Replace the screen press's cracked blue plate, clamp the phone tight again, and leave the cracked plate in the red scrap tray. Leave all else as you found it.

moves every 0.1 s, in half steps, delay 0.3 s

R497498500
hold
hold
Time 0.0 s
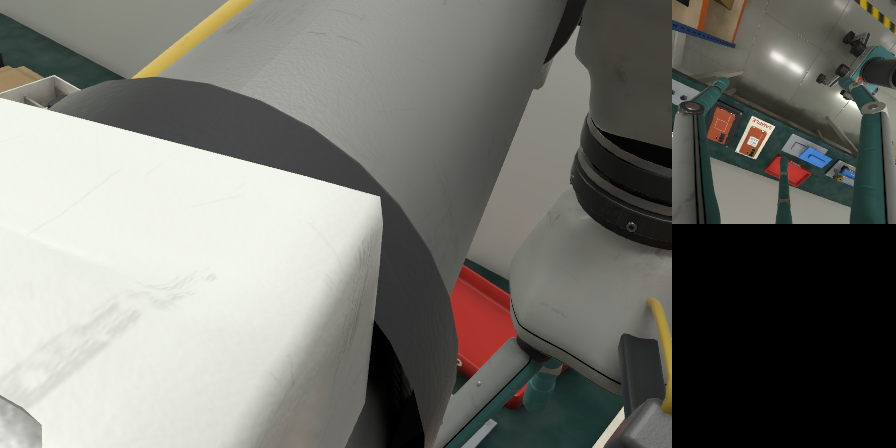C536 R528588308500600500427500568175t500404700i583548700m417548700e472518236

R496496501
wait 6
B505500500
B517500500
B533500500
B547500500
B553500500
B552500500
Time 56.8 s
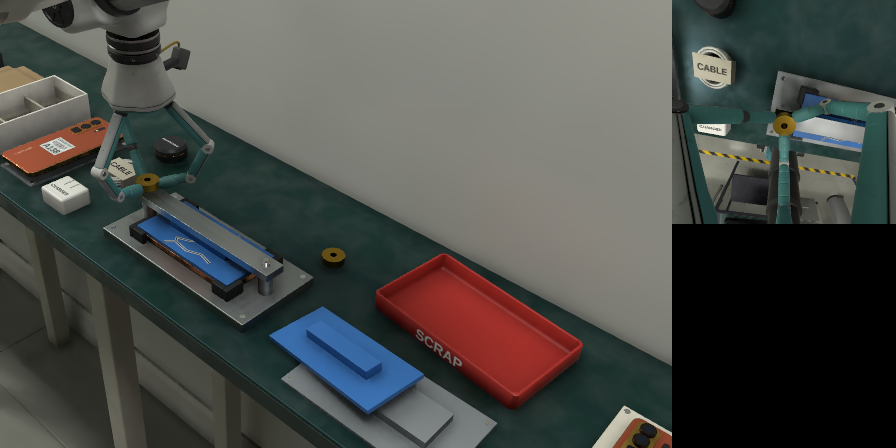C536 R447647464500600500552500415024t500482667i516509667m484510667e502537400

R499498498500640500500t500498500i502502500m498501500
R497498500500644500500t500497500m498501500
R497498500500646500500
R497498500499648498500t500498500i501501500e503528490
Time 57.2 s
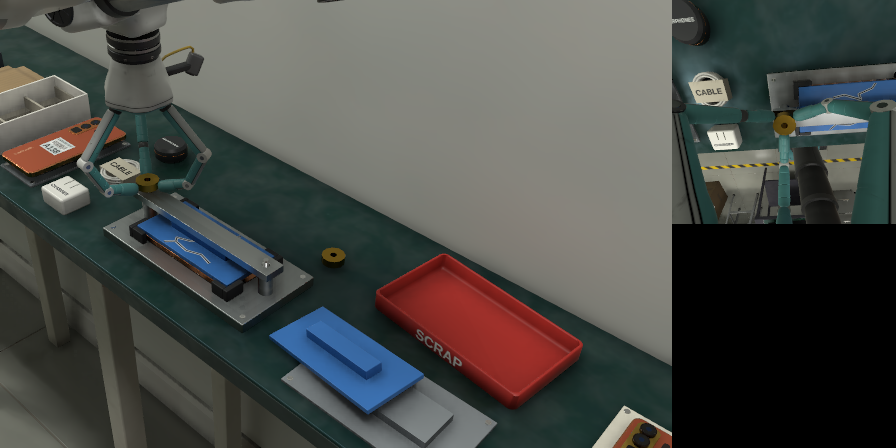C536 R447647464500600500515500401029t500480667i519510667m482511667e502539399

R497498500500648500500m499500500
R497498500499648498500
R497498500500646500500
R498498501500646500500e501530489
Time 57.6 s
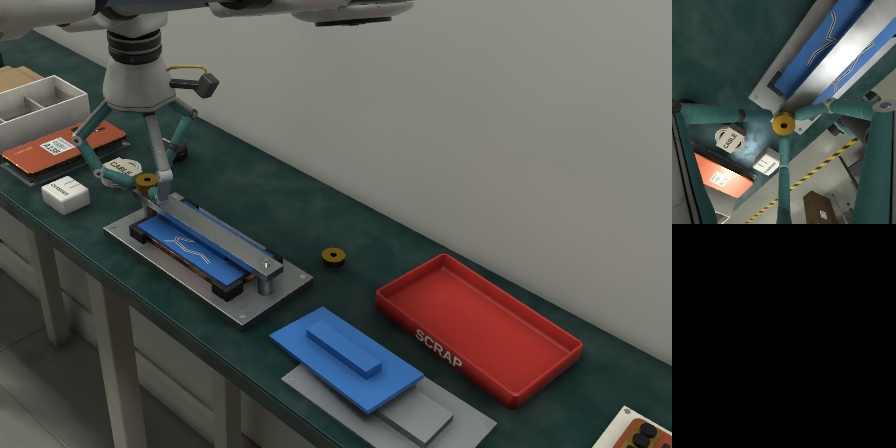C536 R447646464500600500438500421034t500476667i520512667m480512667e503544397

R498498501500646500500
R497500500500648500500
R497498500500648500500
R497500500500648500500e497536487
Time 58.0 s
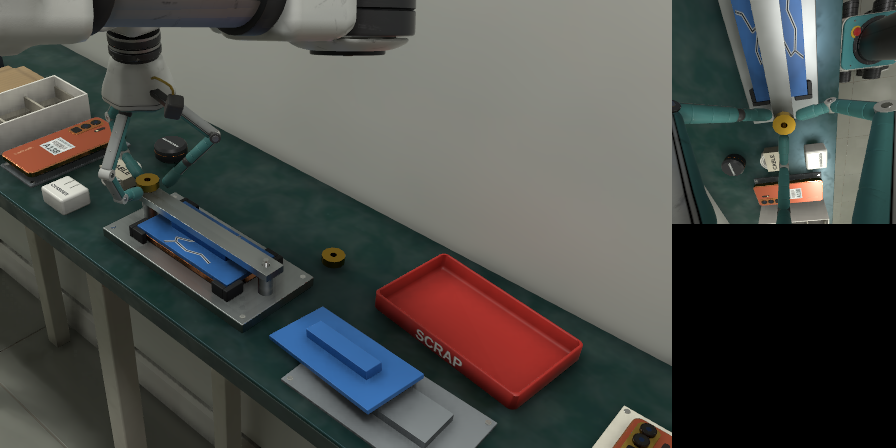C536 R447646464500600500400500492035t500476667i521512667m479512667e503549395

R497498500500646500500
R497498500500646500500
R497498500500648500500
R497498500500648500500e493540488
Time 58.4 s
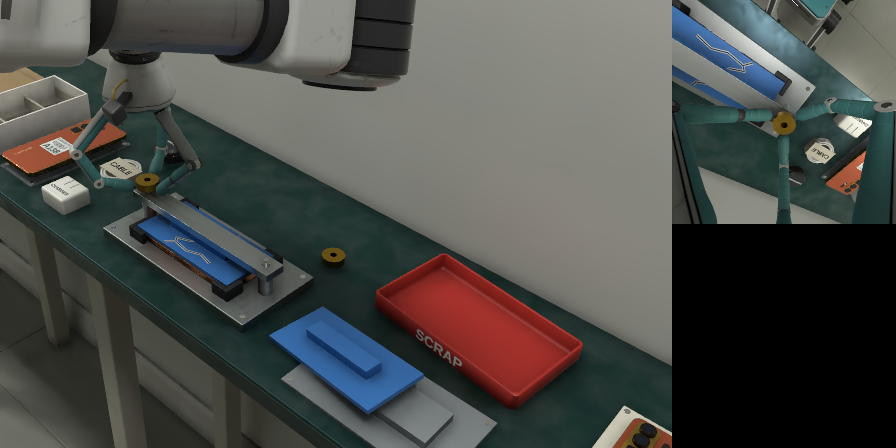C536 R447646464499600500427499569035t500476667i521512667m479512667e503555393

R497500500500648500500
R497498500500646500500
R497498500500646500500
R499498498500648500500e484544487
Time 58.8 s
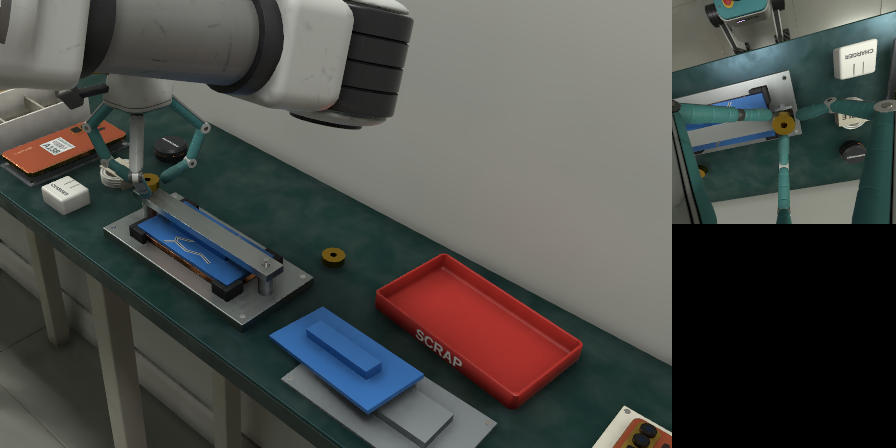C536 R447646464500600500501500600035t500476667i521512667m479512667e502561391

R499500498500648500500
R497498500500648500500
R497500500500640500500t500502500i498499500m502499500e480544488
R497498500499600498500t500505500i496498500m504498500
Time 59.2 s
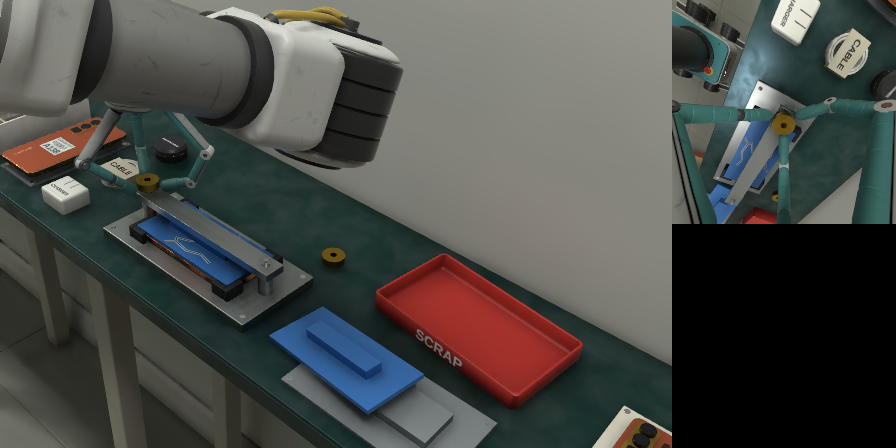C536 R447646464500600500574500567035t500476667i521512667m479512667e500569389

Ri496498500
Rt500505500i496498500m504498500
R497498500500496500500t500499500i496497500m500500501
R497498500500450500500t500502498i497498498m503498498
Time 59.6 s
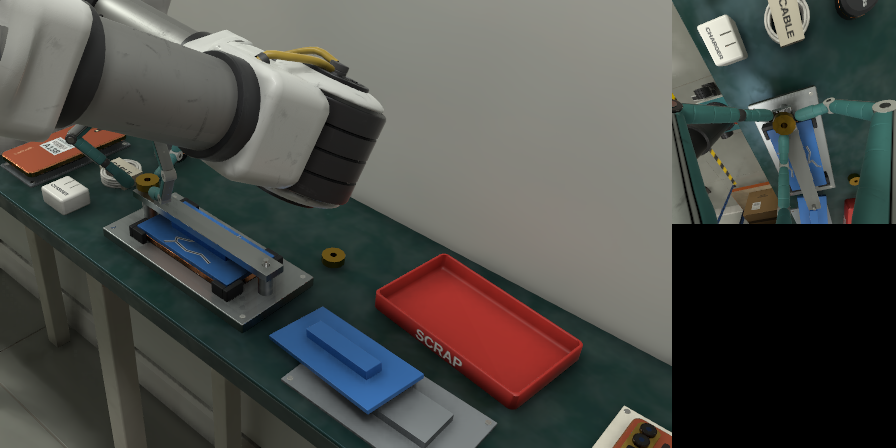C536 R447647464500600500600500496031t500478667i519511667m481511667e497576386

R497500500500400500500t500506496i494497496m507496496
R497500500500364500500
R497498500500348500500t500505498i495496497e524446514
R497496500500342500500i495495497
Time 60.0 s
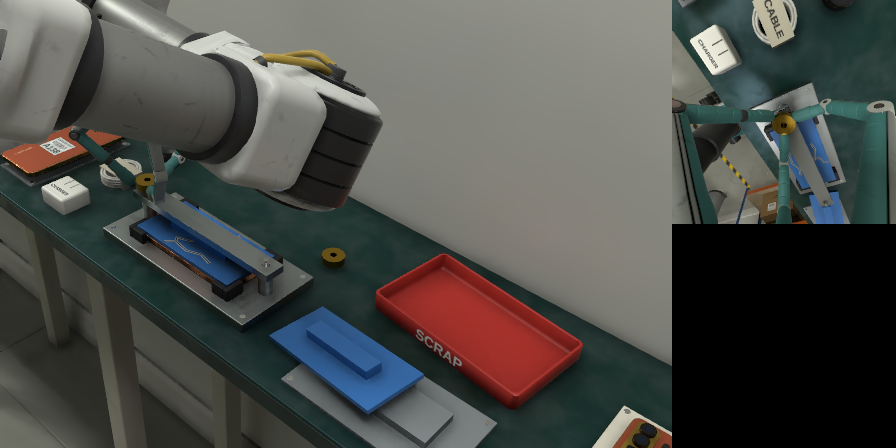C536 R447646464500600500600500495027t500480667i517510668m483510667e497576387

R497496500500342500500t500506498i494494497m507496497
R497498500500340500500t500506497i493494496m508496496
R497498500500340500500t500507497m509496496e514450514
R497498500500340500500i493494496
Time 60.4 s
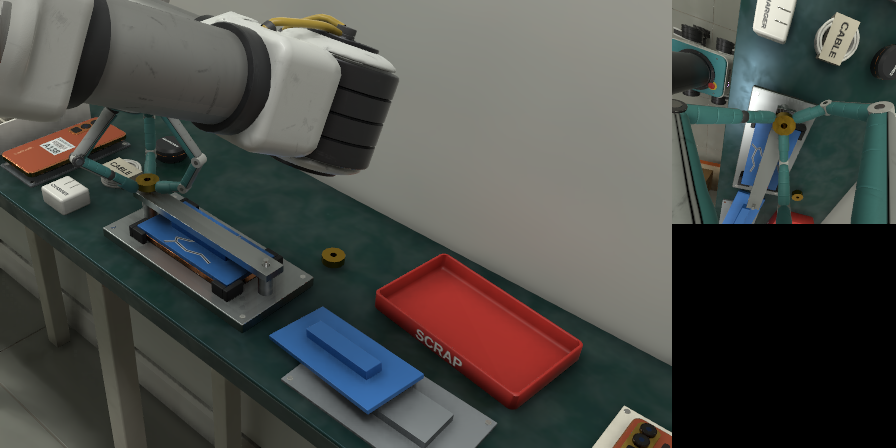C536 R447646464500600500574500568025t500481666i516510667m484509667e500568389

R498496501500342500500
R497496500500342500500
R497498500500340500500e506456513
R497498500500340500500
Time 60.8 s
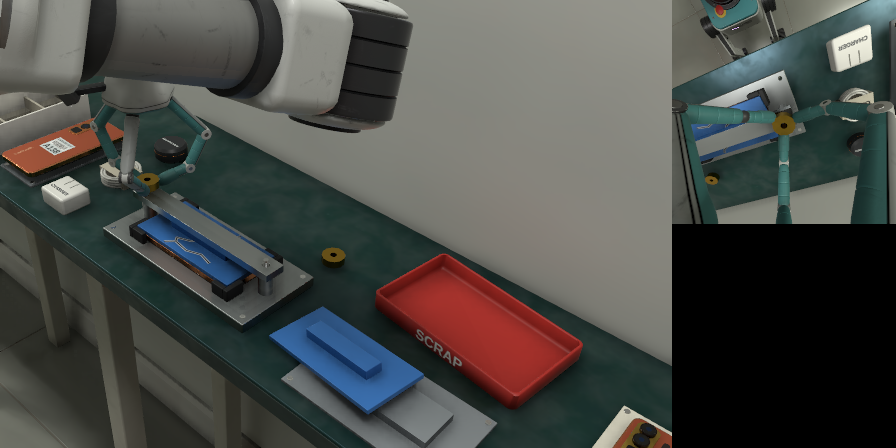C536 R447646464500600500493500600024t500482666i516510667m484509666e502560391

R497498500499340498500
R497498500499340498500e500458516
R497498500500340500500
R497496500500340500500
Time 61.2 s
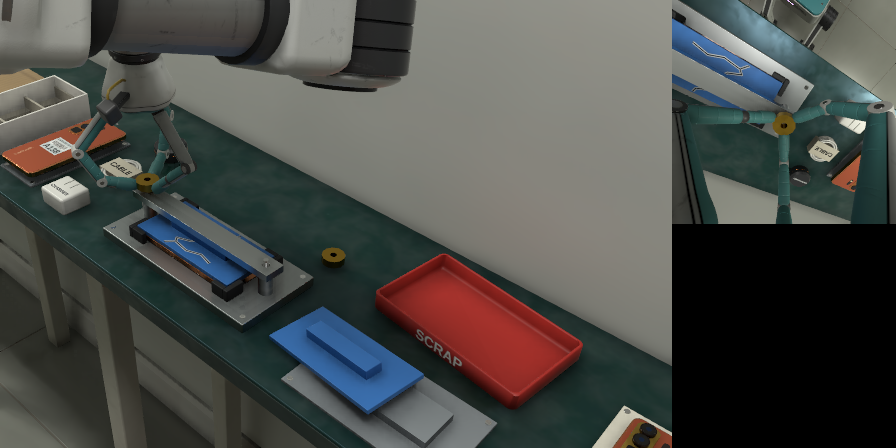C536 R447646464499600500418499557024t500482666i516510667m484509666e503553394

R497498500500342500500
R497498500500342500500e499464511
R497496500500340500500
R497496500500340500500
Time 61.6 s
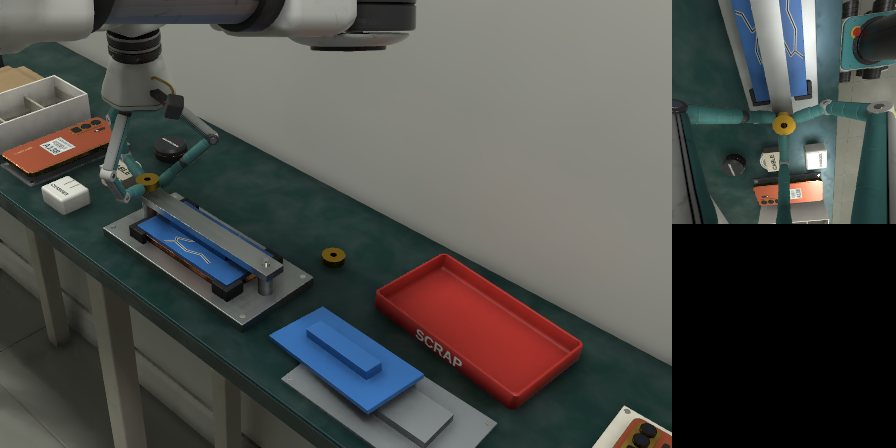C536 R447646464500600500404500471024t500482666i516510667m484509666e503547396

R497496500502340499500
R497498500500340500500e494468512
R497498500500348500500
R498498501500390500500
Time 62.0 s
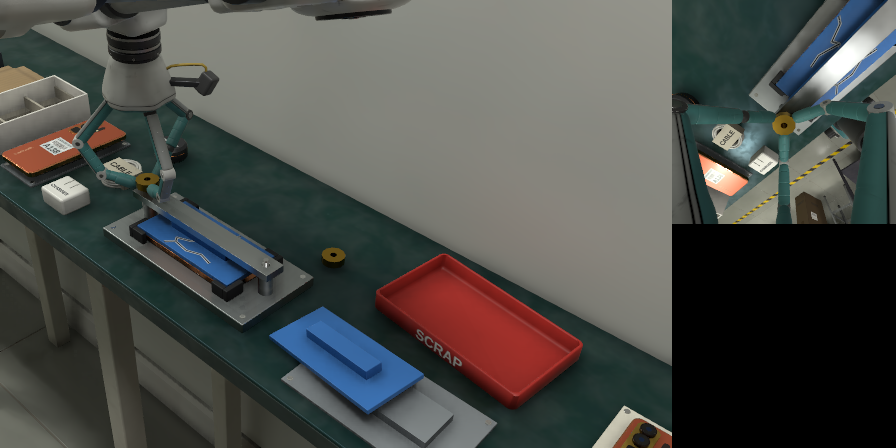C536 R447646464500600500462500407024t500482666i516510667m484509666e502542398

hold
Ri493493495
hold
hold
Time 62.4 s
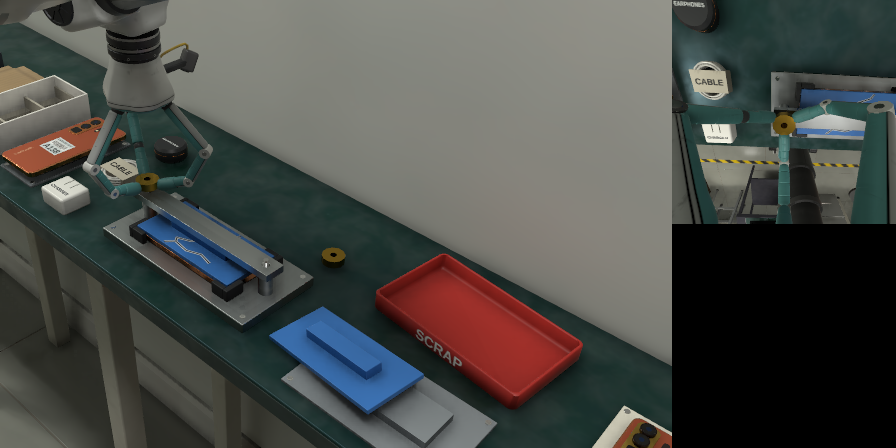C536 R447646464500600500543500410024t500482666i516510667m484509666e502537400

hold
Rt500503499i496497498m504498498
R497498500500508500500t500500499i499500500m501500500
R497498500500548500500t500499500i501500500m499500500
R497498500500592500500t500498500i502500500m499501500
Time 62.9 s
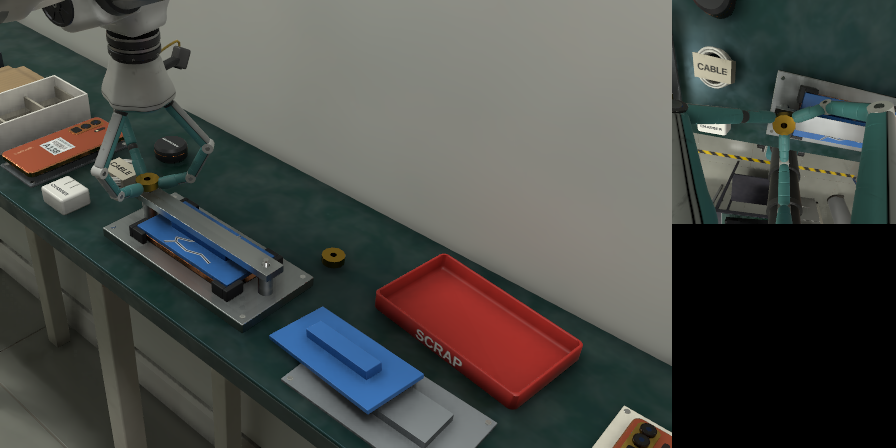C536 R447646464500600500552500414024t500482667i516510667m484510667e502537400

R497498500500626500500t500498500i502501500m498501500e505520491
R497498500499640498500t500497500i502502500m498501500
R497498500499644498500m498501500
R497498500500646500500i502501500m498501500
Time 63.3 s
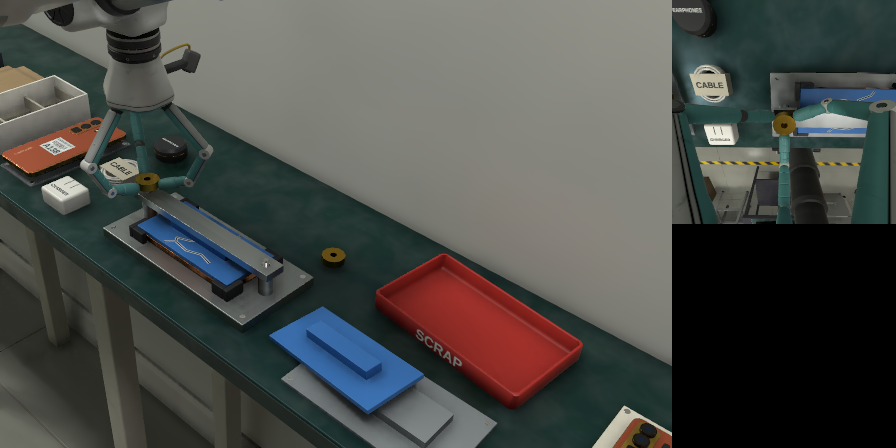C536 R447646464500600500524500403029t500479667i519510667m482511667e502538399

R499500498500646500500t500499500e504528489
R497498500500648500500t500499501
R497498500500648500500
R497498500500648500500
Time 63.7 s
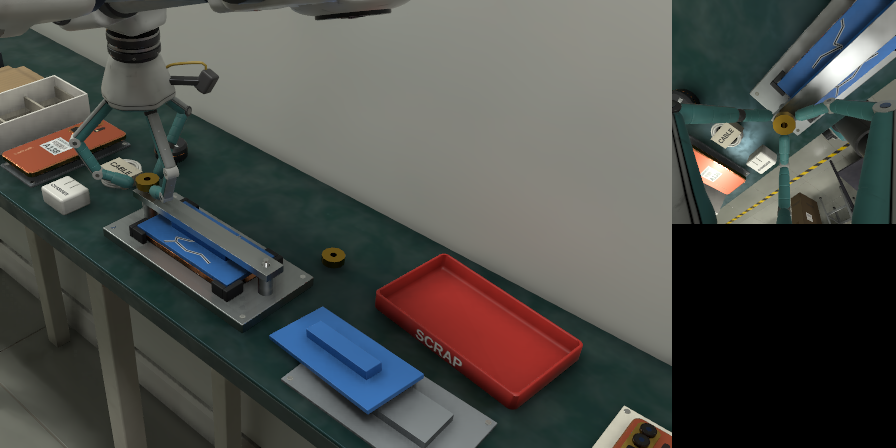C536 R447646464500600500446500416034t500477667i521512667m480512667e503542398

R497498500500646500500e501532489
R497498500500646500500
R497498500500646500500
R497500500500648500500e499534488
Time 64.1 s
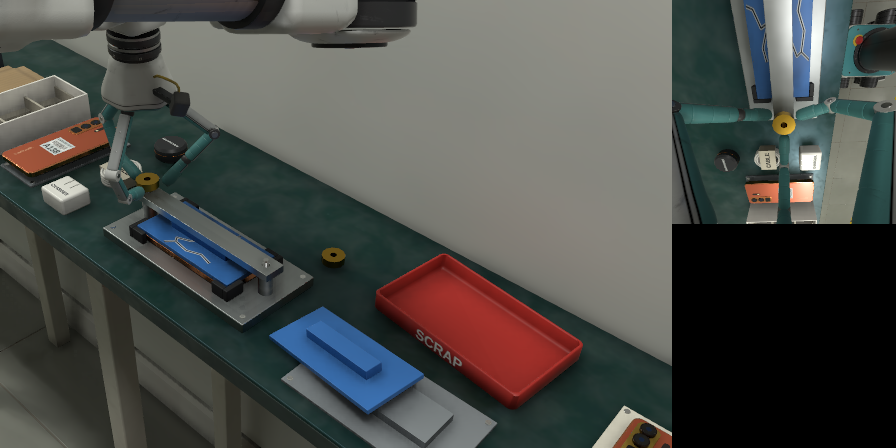C536 R447646464500600500402500483036t500476668i521512667m479512667e503547396

R497500500500648500500
R498498501500648500500
R497498500500648500500
R497498500500648500500e494538487
